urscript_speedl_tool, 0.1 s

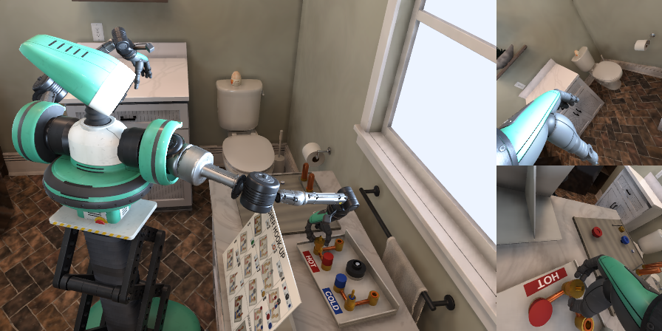R 297 1010 1038, 16 98 -13, -74 21 63, 40, tips 15 19 124, 24 74 126, 7 74 125, -10 40 66, -22 39 59. L -394 647 1535, 0 100 0, -22 0 -97, 96, tips 15 12 123, 21 -106 124, 4 -106 125, -13 -107 122, -28 -104 102. Base. Camera 1884, 3 56 83, 100 -4 0

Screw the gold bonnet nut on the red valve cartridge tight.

speedl(in_tool([0.006, 0.003, -0.002, 0.01, -0.21, -1.28]), a=5) # right
rq_move(170) # right
set_thumb([0.000, 0.020, 0.000]) # right
set_index([0.000, -0.030, 0.000]) # right
set_middle([0.000, -0.030, 0.000]) # right
set_ring([0.000, 0.000, 0.000]) # right
set_little([0.000, 0.000, 0.000]) # right
speedl(in_tool([0.000, 0.000, 0.000, 0.00, 0.00, 0.00]), a=5) # left
rq_move(0) # left
set_thumb([0.000, 0.000, 0.000]) # left
set_index([0.000, 0.000, 0.000]) # left
set_middle([0.000, 0.000, 0.000]) # left
set_ring([0.000, 0.000, 0.000]) # left
set_little([0.000, 0.000, 0.000]) # left
set_base([0.000, 0.000, 0.00])
